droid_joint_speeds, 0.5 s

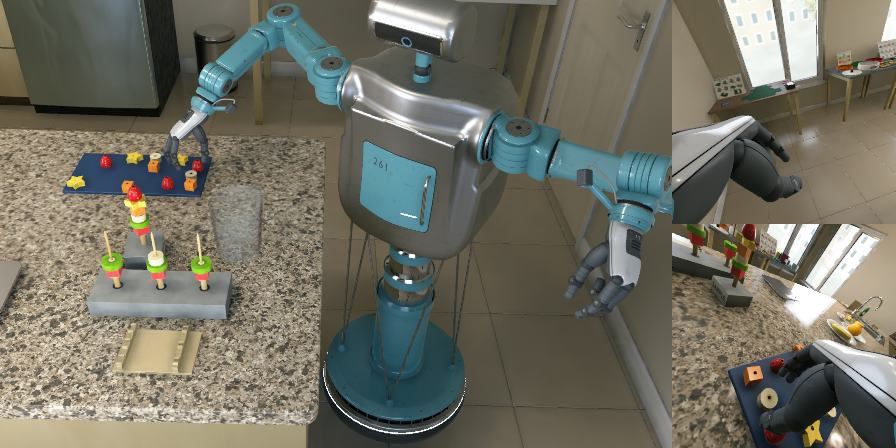R joints 86 124 -91 129 71 -42 42, 312 -515 60, 6 13 -99, 91 -42 0, 56, tips 15 11 125, 21 81 126, 4 82 125. L joints 84 95 -44 104 84 -78 63, 456 509 291, 34 -37 -87, -73 -68 0, 14, tips 15 -27 124, 15 -67 125, 7 -44 74. Torso joints 299. Base. Camera 1266 604 991, -65 -44 -62, -59 81 4

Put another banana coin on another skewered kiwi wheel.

[-0.01, -0.09, -0.22, -0.04, -0.29, 0.15, 0.19, 0.59, 0.001, 0.015, 0.000, 0.000, -0.022, 0.000, 0.000, -0.019, 0.000, 0.00, 0.00, 0.00, 0.00, 0.00, 0.00, 0.00, 0.85, 0.000, 0.000, 0.000, 0.000, 0.000, 0.000, 0.000, 0.000, 0.000, 0.000, 0.000, 0.000, 0.000]
